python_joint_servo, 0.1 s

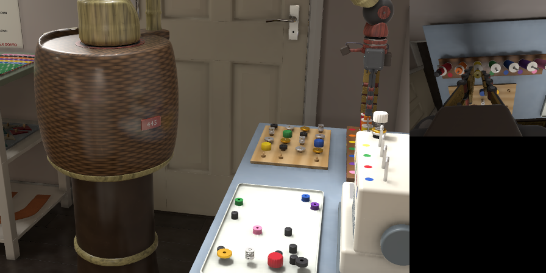R joints -54 52 26 56 0 45 20, 463 598 133, 0 0 -100, 56 -83 0, 18. Torso joints 363. Base. Camera 1300 -800 608, -70 63 -34, 67 74 -1
arm.servo_j([-0.946, 0.915, 0.455, 0.972, -0.006, 0.793, 0.353])
arm.gripper.move(0.018)
torso.move(0.363)
base.move(0.000, 0.000, 0.000)

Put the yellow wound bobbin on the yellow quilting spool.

arm.servo_j([-0.946, 0.918, 0.454, 0.969, -0.006, 0.793, 0.353])
arm.gripper.move(0.014)
